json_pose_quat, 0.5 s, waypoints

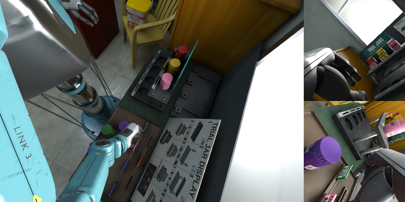R 109 -415 940, 15 -31 -94, 90 43 0, 42, tips 15 7 124, 15 86 125, 6 44 74. L 246 141 1079, 42 -52 -74, -48 57 -67, 22, tips 15 -28 125, 21 -65 125, 4 -65 126. Base. Camera 85 -481 1578, 27 24 -93, 79 -61 7
{"right": {"position": [0.109, -0.415, 0.940], "rotation": [0.146, 0.524, 0.834, -0.093], "gripper": 0.042, "thumb": [0.015, 0.007, 0.124], "index": [0.015, 0.086, 0.125], "middle": [0.006, 0.044, 0.074]}, "left": {"position": [0.246, 0.141, 1.079], "rotation": [0.120, -0.316, 0.879, -0.336], "gripper": 0.022, "thumb": [0.015, -0.028, 0.125], "index": [0.021, -0.065, 0.125], "middle": [0.004, -0.065, 0.126]}, "base": [0.000, 0.000, 0.000]}

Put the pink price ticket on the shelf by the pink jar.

{"right": {"position": [0.081, -0.436, 0.916]}, "left": {"thumb": [0.015, -0.029, 0.125], "index": [0.021, -0.064, 0.125]}}
